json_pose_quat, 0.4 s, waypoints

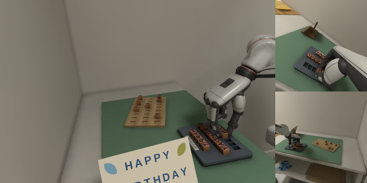R 468 -33 50, 2 3 -100, 99 -14 2, 6, tips 23 45 177, 23 82 178, 10 64 89, -14 61 79, -31 60 72. Base. Camera 890 456 431, -25 -91 -34, -95 30 -9
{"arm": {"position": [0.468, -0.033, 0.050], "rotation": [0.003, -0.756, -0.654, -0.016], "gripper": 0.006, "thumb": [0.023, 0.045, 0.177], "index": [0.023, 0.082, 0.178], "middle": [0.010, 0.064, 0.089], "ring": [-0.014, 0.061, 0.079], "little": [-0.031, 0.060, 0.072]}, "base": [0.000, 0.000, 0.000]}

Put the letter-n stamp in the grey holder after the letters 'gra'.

{"arm": {"position": [0.466, -0.032, 0.048], "rotation": [0.002, -0.756, -0.654, -0.015], "gripper": 0.000, "thumb": [0.023, 0.044, 0.177], "index": [0.023, 0.083, 0.178], "middle": [0.009, 0.064, 0.090], "ring": [-0.015, 0.061, 0.079], "little": [-0.030, 0.059, 0.073]}}
